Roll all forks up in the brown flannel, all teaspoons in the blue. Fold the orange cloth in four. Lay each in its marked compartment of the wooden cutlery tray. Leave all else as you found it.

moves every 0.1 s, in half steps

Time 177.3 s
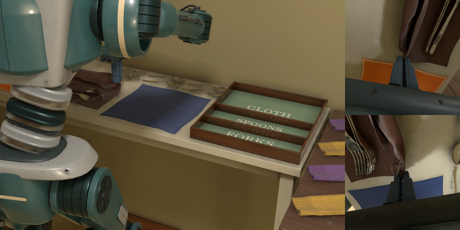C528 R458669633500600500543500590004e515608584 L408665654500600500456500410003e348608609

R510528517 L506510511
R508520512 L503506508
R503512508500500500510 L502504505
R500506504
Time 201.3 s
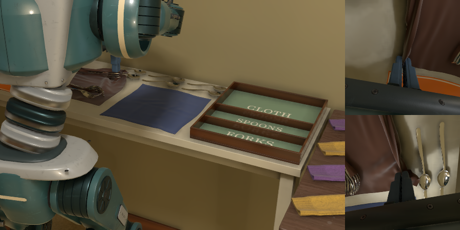C528 R454669654498600501543500590002e497605592 L414676672502600500455501411005e368609613

hold
hold
L490502503
R512500496 L494502498
L500502496
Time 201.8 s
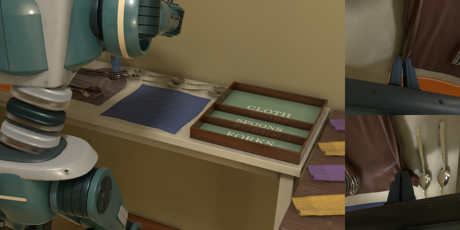C528 R455669654498600501543500590002e497605592 L414676672501600500455500410005e368609613

R510500496499500497510 L502502494
R508498497499500497507 L500502496
R503498497499502497512
R497496497 L499500497
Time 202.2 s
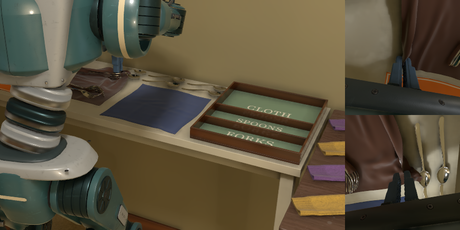C528 R456668654500600500544500590013e498605592 L415676671500600500456500410005e368610613

R499494497500500500511
R502488496e510488502 L500498496
R504484495500500500508 L499498493
R505484493 L495498491
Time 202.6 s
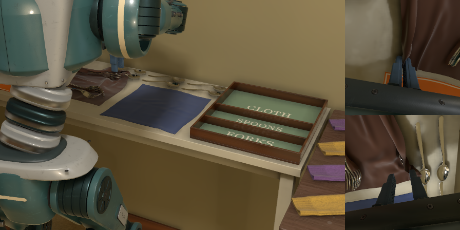C528 R456666653500600500544500590032e500603592 L415675670500600500456500410005e367610612

R507486492 L495498491
R511490489500500500503 L496498490
R513496488500500500505 L495498487
R515500489 L494498489
